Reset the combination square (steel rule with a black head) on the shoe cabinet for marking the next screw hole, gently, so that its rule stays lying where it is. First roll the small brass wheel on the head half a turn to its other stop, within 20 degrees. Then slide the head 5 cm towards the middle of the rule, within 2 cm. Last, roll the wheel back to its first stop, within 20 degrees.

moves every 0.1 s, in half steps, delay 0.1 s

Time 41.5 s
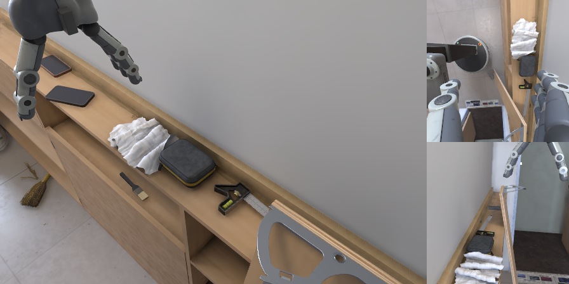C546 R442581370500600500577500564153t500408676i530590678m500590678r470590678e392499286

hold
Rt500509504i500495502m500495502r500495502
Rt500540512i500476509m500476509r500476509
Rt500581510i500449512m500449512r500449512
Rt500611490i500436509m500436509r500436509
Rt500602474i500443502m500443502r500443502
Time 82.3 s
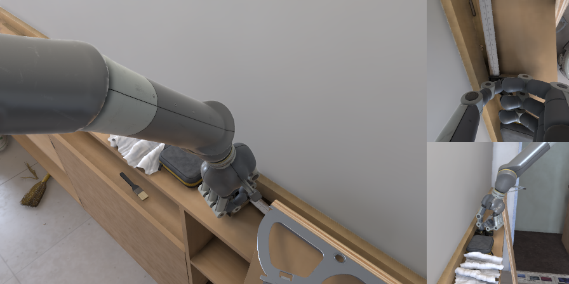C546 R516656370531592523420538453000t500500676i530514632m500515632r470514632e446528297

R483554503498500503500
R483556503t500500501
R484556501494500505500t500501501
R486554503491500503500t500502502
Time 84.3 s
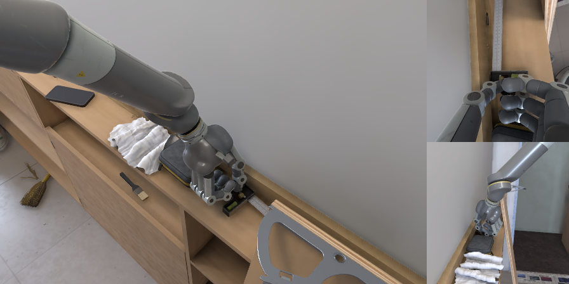C546 R512655374549587495428537441000t500502678i530514632m500515632r470514632e431529322

R506492495531500519500t500498499
R506494495531500519500
R506494495528500516500
R505494496518498512500
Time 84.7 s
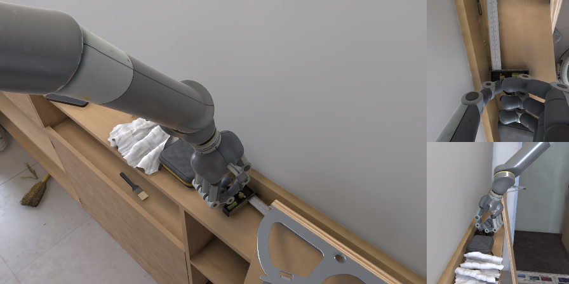C546 R513654373537592514423539450000t500501676i530514632m500515632r470514632e439526307

hold
hold
hold
R500500500
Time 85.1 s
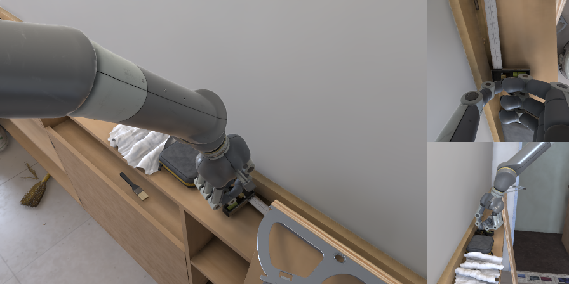C546 R514653373532592522421539452000t500500676i530514632m500515632r470514632e443526300

hold
hold
R503504492
R506508485
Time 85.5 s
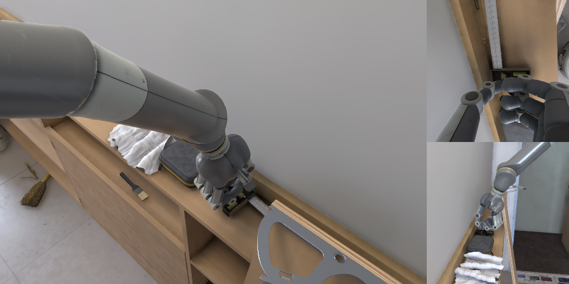C546 R514653373532592522421539452000t500500676i530514632m500515632r470514632e443526300

R507508483502500501500
R506510485
R501522491501500503500
R494534498
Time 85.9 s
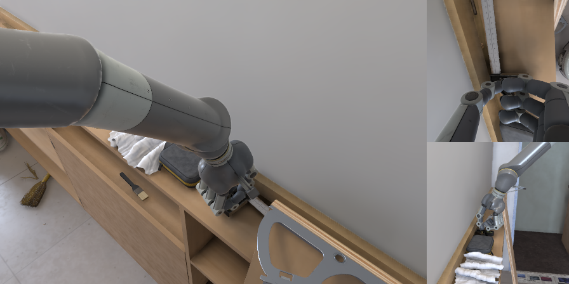C546 R515655370531592523421538453000t500500676i530514632m500515632r470514632e445527298

R489542502
R483554503
R485556504t500500501
R485556504
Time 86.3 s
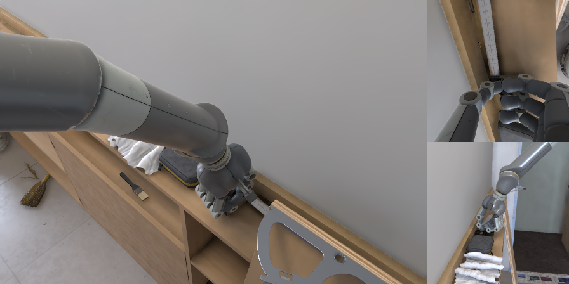C546 R514656371532591524421540453000t500500675i530514632m500515632r470514632e445527299

R485556504492500504500
R486554503487500501500t500501503
R487552505479500495500
R488550507471502490500
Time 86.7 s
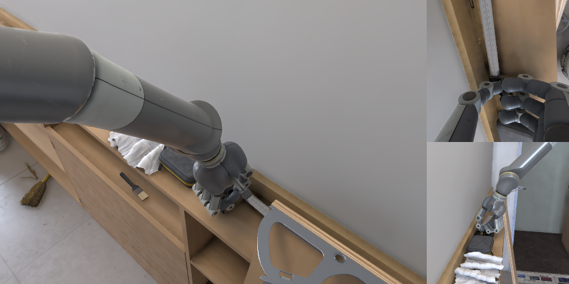C546 R513657372534591522422541452000t500499674i530514632m500515632r470514632e443527302

R488548507469502486500t500502504e454522602
R488546507470500487500e460526591
R493544503475500490500e473528571
R494544501480502494500
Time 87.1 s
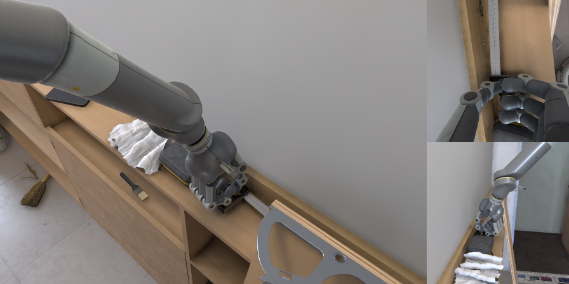C546 R511656374545589505427540444000t500500675i530514632m500515632r470514632e432527318

R496544499485502494500
R498542499486500495500t500500503
R499540497487500498500
R499538497487502498500t500499503e505528525
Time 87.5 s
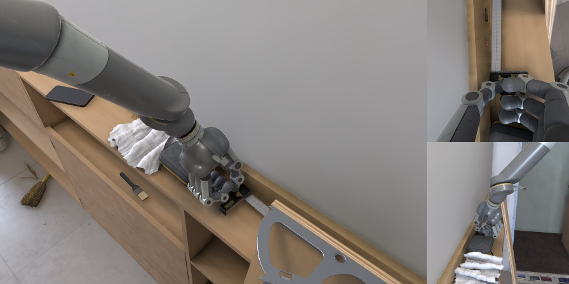C546 R511657375552585495430539440000t500502676i530514632m500515632r470514632e427529327

R501530496489502498500t500498503e508520513
R503518495e512510501
R506502495499500504500
R509490494505500506500t500497502
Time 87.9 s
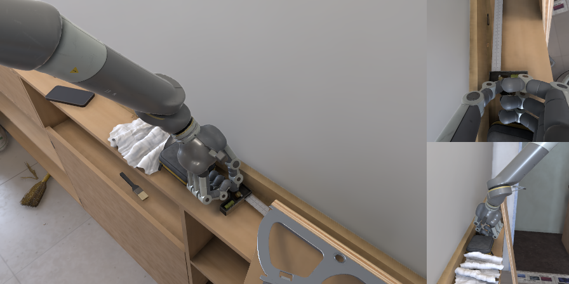C546 R510657375554584489431537438000t500501677i530514632m500515632r470514632e427531328

R508488496517500511500t500499500
R506488495525500517500t500500498
R507492493530500520500
R506494495531500519500t500500498
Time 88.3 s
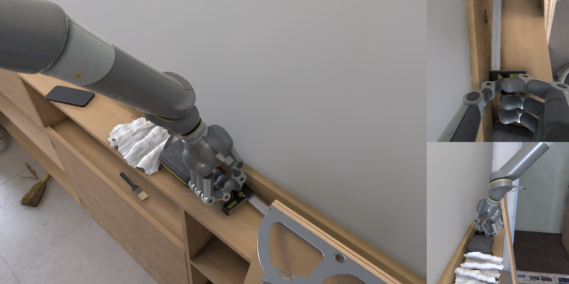C546 R512655374547588498427537442000t500500678i530514632m500515632r470514632e431527320

R505494493531500519500
R503492495530498520500
R505494496520498514500
R504496498
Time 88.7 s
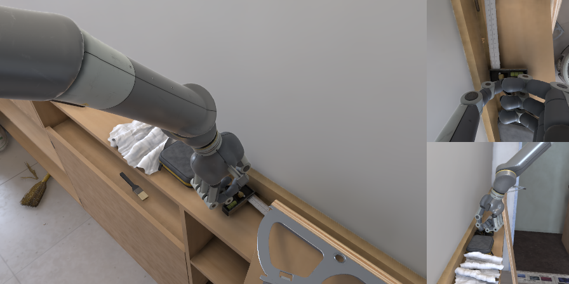C546 R512654373534592519422539451000t500500676i530514632m500515632r470514632e441525303

hold
hold
hold
hold
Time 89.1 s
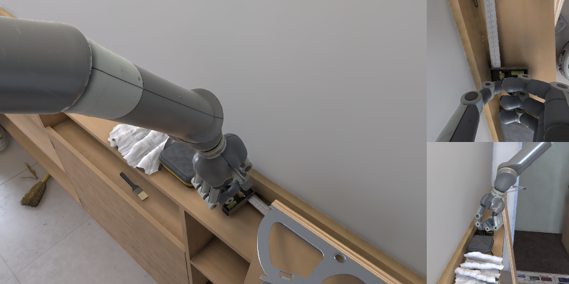C546 R512653373532592522421539452000t500500676i530514632m500515632r470514632e442525300

R499500502
hold
hold
hold
R503504495
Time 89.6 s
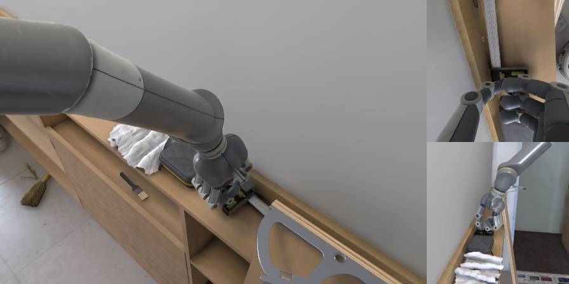C546 R513653373532592522421538452000t500500676i530514632m500515632r470514632e442526300

R509506487502500501500
R514508483
R511510483502502501500
R503522492
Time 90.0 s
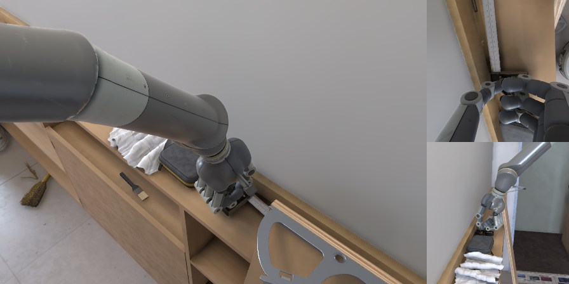C546 R515654371531592522421538452000t500500676i530514632m500515632r470514632e444526299

R496534499499500502500
R490542500
R486554500
R484556501t500501501
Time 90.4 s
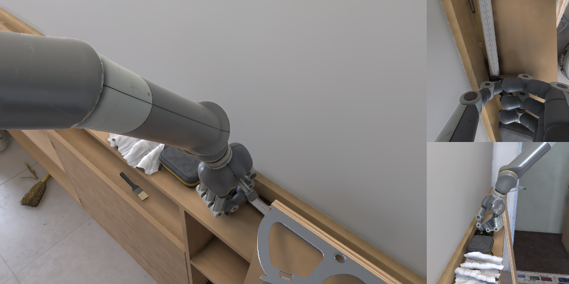C546 R515656371532592523421540453000t500500675i530514632m500515632r470514632e445527299

R486554500t500501502
R487554501492500504500
R487554501489502502500t500502503
R486552503484502499500
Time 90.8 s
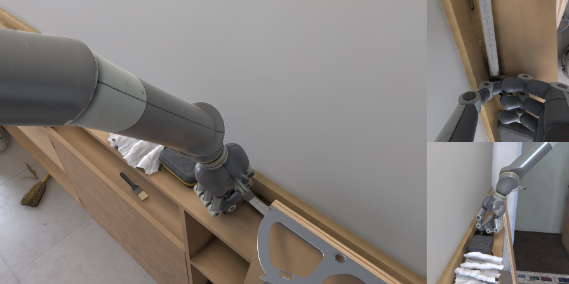C546 R514657371533591524422541453000t500499674i530514632m500515632r470514632e444527301

R489548502481500496500
R493538500488500499500t500502503
R498524496498502506500t500502503
R505508493504500508500t500503503
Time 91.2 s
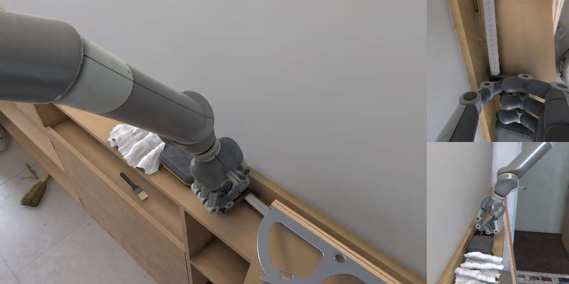C546 R512656373538591517424541450000t500500675i530514632m500515632r470514632e439526307

R506494495506500509500t500502502
R500488507505500506500e509498484
R495486518505500503500t500500501e498496499
R494490515t500499499
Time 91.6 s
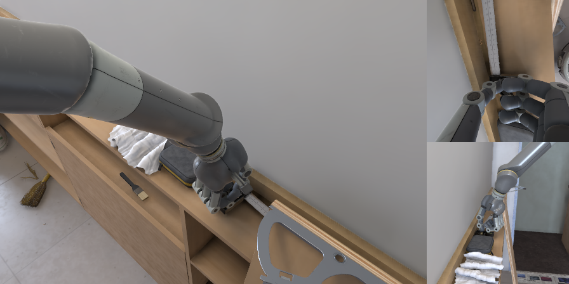C546 R513655372533592521421539452000t500502678i530514632m500515632r470514632e441526302

R497494505t500499498
hold
Rt500499499
hold
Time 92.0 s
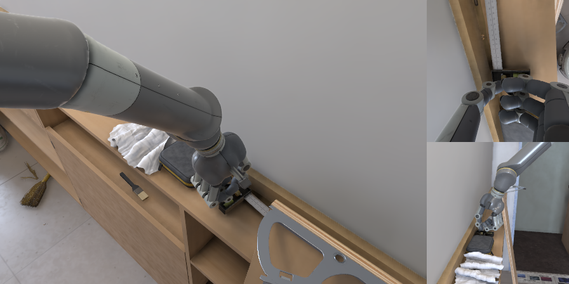C546 R512653374532592521421539452000t500501676i530514632m500515632r470514632e441525302

hold
hold
R500500500
R501500498
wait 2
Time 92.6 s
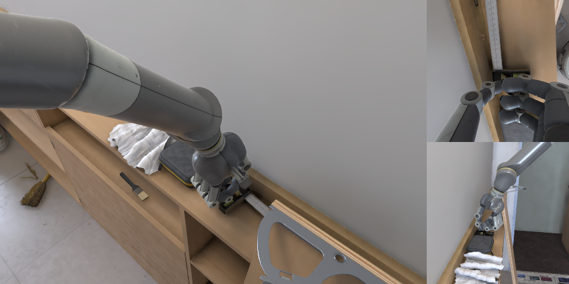C546 R512653374532592521421539452000t500500676i530514632m500515632r470514632e441525302

hold
R501494498504514505500
R503488495505530511500
R505486493507534512500
R505486493507534512500
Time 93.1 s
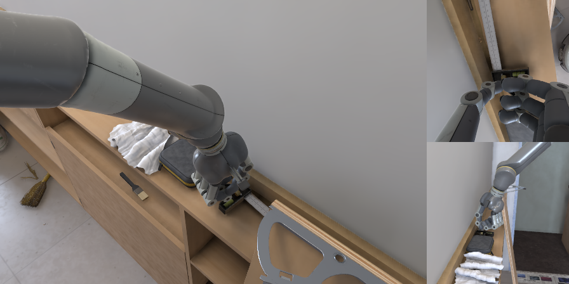C546 R513652374531593520415536462000t500500676i530514632m500515632r470514632e441525302

R506486495505534513500
R505488493505532513500
R505490493507532512500
R505490493507534512500
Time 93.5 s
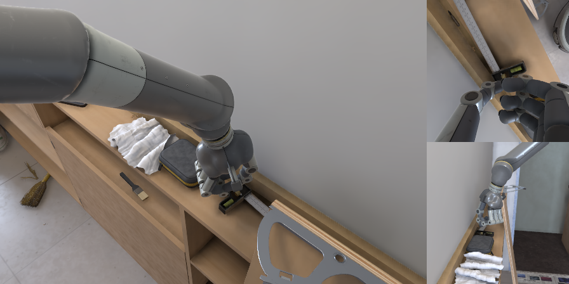C546 R514649372527595517405529487000t500500676i530514632m500515632r470514632e441525302

R506490495505534513500
R505494493505532513500
R505494493505532511500
R505494493505532511500
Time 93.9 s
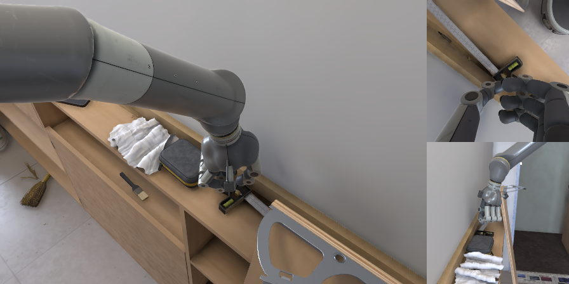C546 R515647371521596515403519514000t500500676i530514632m500515632r470514632e442526302

R503494495505534513500
R505496493505534513500
R506496492507532512500
R505496493507532512500
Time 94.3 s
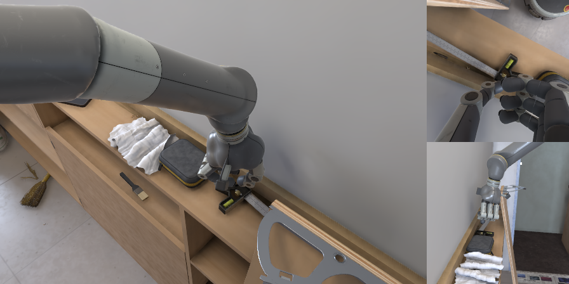C546 R515646370516598514408509539000t500500676i530514632m500515632r470514632e443527302

R505498493507534512500
R505500493505530511500
R503500495503518507500
hold
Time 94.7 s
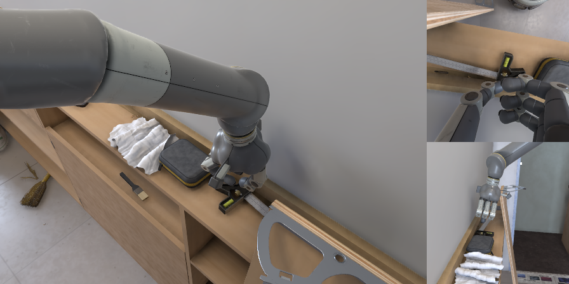C546 R516645368511598515420500561000t500500676i530514632m500515632r470514632e444528302

hold
hold
Rt500495502i500501505m500501505r500501505
Rt500473508i500512525m500511525r500512525
Rt500445509i500541544m500540544r500541544
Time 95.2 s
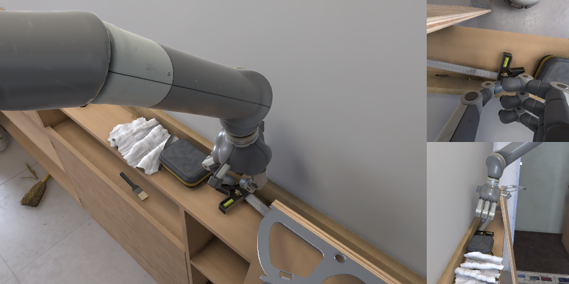C546 R517645368511598516422498563000t500500676i530514634m500515633r470514634e444528302

Rt500430503i500560538m500560538r500560538
Rt500436495i500561518m500561518r500561518
Rt500452490
hold
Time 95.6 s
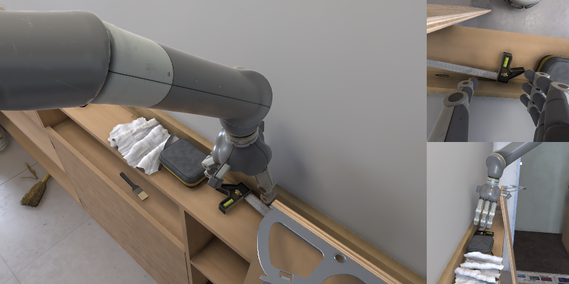C546 R517645368511598516422498563116t500434685i530573680m500573680r470573680e444528302

Ri500505499m500505499r500505499
hold
Rt500507499i500492500m500492500r500492500
R499500502t500511499i500488500m500488500r500488500
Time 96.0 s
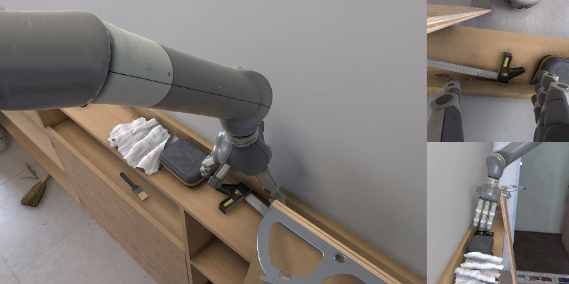C546 R517645368511598516422498563153t500408677i530590678m500591678r470590678e444528302

R496500502i500489500m500489500r500489500
R496502502t500508499i500490499m500490499r500490499
R498502503t500507499i500497499m500496499r500497499e497500508
R498504503t500507500i500497500m500496500r500496500e497500508
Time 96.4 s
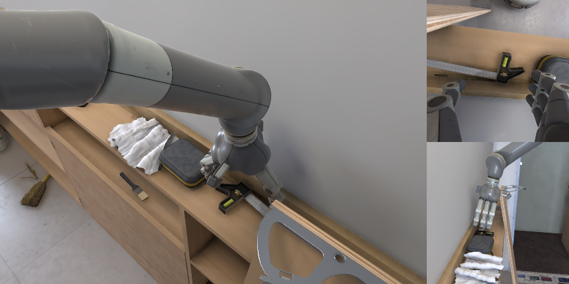C546 R516646368511598516422499563133t500420676i530576679m500576678r470576679e444528302

R496506502t500500501e499502504
R496506502t500508502i500492501m500492501r500492501
R496506502t500502500i500497500m500498500r500498500
R498508503t500503500i500499500m500499500r500499500
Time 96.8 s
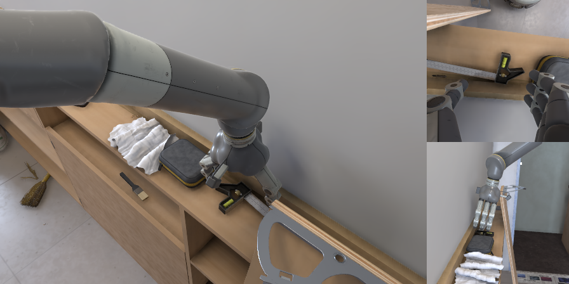C546 R516647369511598516422499563123t500425677i530572679m500571678r470571679e444528303

R496510502t500514501i500494501m500493501r500493501
R497510501t500501500i500499500m500499500r500499500
R497510501t500509500i500495500m500495500r500495500
R498512503t500494498i500504499m500505499r500504499
